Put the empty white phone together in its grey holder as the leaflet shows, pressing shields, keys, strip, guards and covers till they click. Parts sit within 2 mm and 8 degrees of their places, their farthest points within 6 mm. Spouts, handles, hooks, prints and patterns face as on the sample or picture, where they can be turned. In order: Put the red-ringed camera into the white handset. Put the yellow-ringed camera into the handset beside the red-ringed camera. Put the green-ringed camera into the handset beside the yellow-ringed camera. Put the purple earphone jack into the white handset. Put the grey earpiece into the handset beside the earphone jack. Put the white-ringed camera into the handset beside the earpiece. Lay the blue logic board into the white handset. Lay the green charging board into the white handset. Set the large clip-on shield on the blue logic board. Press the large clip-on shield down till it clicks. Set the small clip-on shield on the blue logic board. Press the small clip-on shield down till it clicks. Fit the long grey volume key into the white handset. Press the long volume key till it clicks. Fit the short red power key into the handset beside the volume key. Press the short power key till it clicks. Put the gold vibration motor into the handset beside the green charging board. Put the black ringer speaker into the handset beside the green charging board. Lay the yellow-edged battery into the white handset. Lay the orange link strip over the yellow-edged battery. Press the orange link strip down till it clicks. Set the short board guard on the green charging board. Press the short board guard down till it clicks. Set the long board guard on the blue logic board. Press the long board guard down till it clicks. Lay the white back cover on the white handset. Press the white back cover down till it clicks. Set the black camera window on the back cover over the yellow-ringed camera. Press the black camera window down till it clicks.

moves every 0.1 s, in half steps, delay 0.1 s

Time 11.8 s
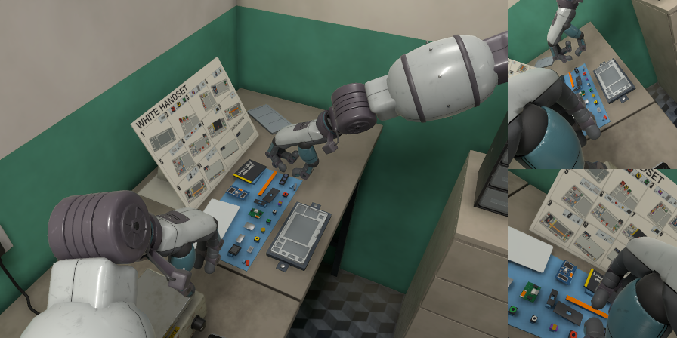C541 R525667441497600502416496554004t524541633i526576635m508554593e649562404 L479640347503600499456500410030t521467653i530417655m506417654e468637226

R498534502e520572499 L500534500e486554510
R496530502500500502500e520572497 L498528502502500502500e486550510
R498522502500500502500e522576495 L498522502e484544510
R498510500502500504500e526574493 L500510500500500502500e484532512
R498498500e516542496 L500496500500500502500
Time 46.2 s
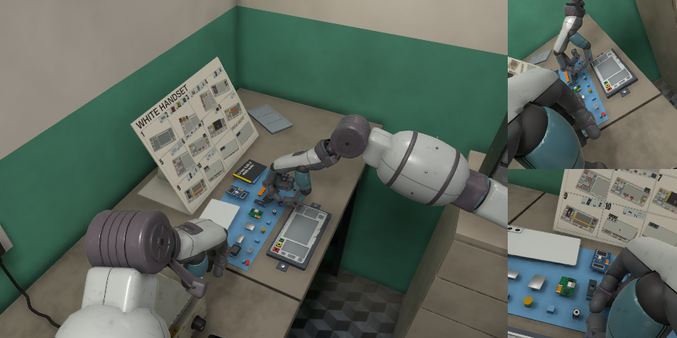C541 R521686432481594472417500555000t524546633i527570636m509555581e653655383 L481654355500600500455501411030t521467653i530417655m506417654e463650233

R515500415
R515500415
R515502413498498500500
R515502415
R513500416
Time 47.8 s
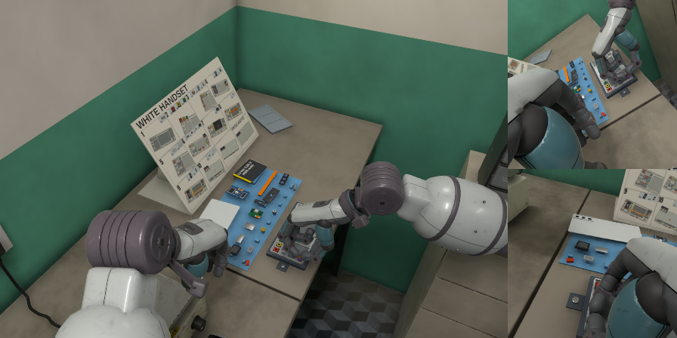C541 R529689392481594472416500555000t524546633i527569636m509555581e670662367 L481654355500600501455501411030t521467653i530417655m506417654e463650233

R500508500
R500508500
R500506500
hold
hold
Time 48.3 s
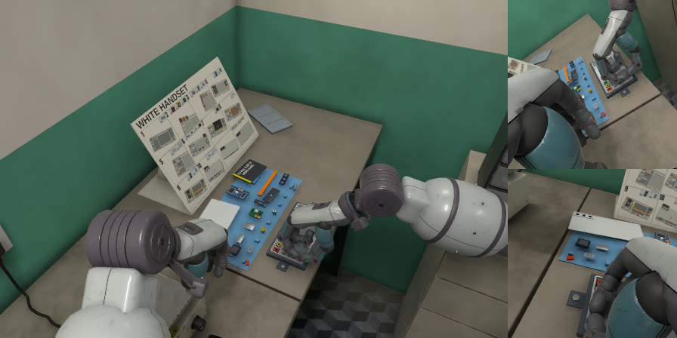C541 R529690392481594472416500555000t524546633i527569636m509555581e670662366 L481654355500600500455501411030t521467653i530417655m506417654e463650233

hold
Rt500502499i500498499
Rt500501500i500499500
Rt500499500i500501500
hold
Rt500498500i500502500
Rt500499500i500502500m500499505
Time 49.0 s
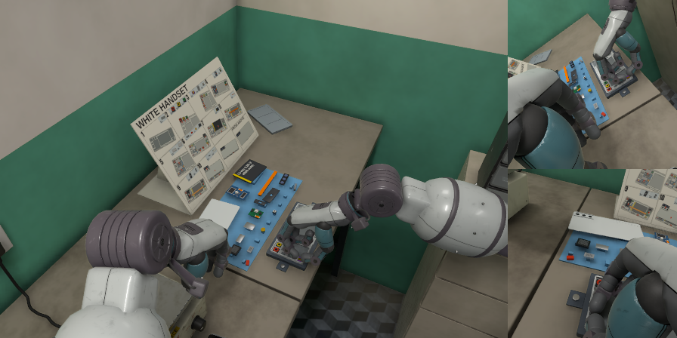C541 R529690392481594472416500555000t524546633i527570636m509555581e670663366 L481654355500600500455501411030t521467653i530417655m506417654e463650233

R500496502m500500507
R500488502m500499509
R504482506m500500507
R508484512
R510488516
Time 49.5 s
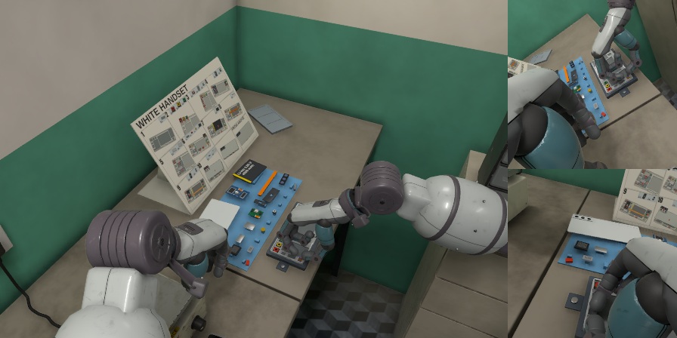C541 R529688393481594472416500555000t524545633i527572636m509554590e670662367 L481654355500600501455501411030t521467653i530417655m506417654e463650233

R510494514
R506500510m500500501
hold
hold
hold
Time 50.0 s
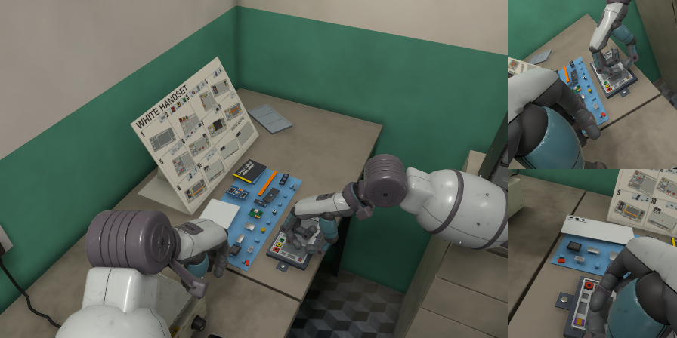C541 R531687396481594472416500555000t524545633i527572636m509554593e671660367 L481654355500600501455501411030t521467653i530417655m506417654e463650233

Re504488508
Re515462524
Re521440535
Re521432537
Re517432536
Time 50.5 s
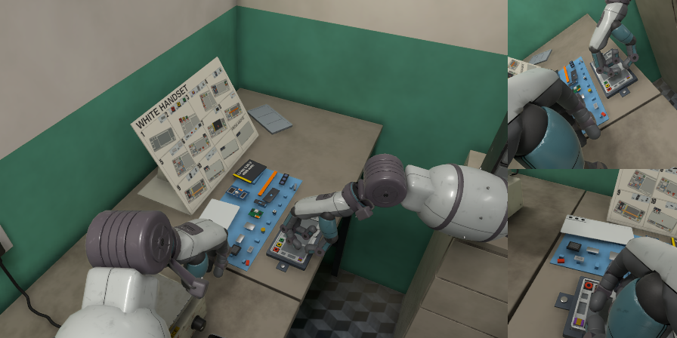C541 R531687396482594472416500555000t524545633i527572636m509554593e673653372 L481654355500600501455501411030t521467653i530417655m506417654e463650233

Re515432534
Re511432534
Re509432532
hold
R500500500
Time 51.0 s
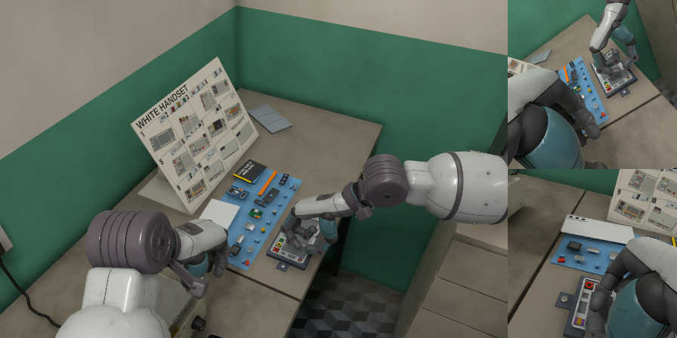C541 R531687396481594472416500555000t524545633i527572636m509554593e677635381 L481654355500600501455501411030t521467653i530417655m506417654e463651233

hold
hold
R496492500t500499500i499501499
R492486500500498500500t500496500i499504499
R484486502500490500500t500494500i499506500
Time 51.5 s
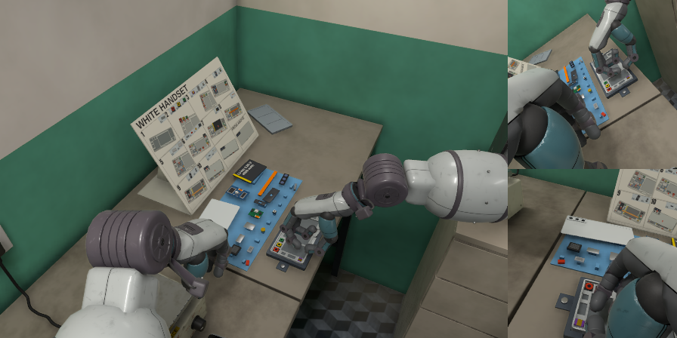C541 R530686396481594472416500555000t524544633i527572635m509554593e677634381 L481654355500600500455501411030t521467653i530417655m506417654e463650233

R478494505500480498500
R472496507500470498500
R472498505498466500500
R474500505498466502500e459444543
R478500505498470500500e461460535
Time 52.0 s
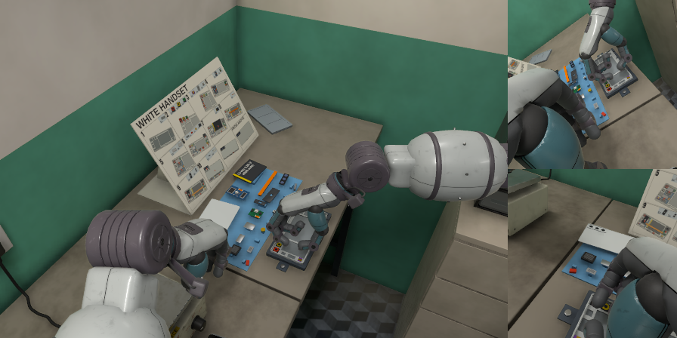C541 R524685397489594468406501534007t524539633i526578636m509554593e669623391 L481654355500600500455500411030t521467653i530417655m506417654e463650233

R480498507500470500500e462516515
R478500505500468500500e460578495
R474500505500466502500e450590494
R472500505498464500500
R470498505500462500500
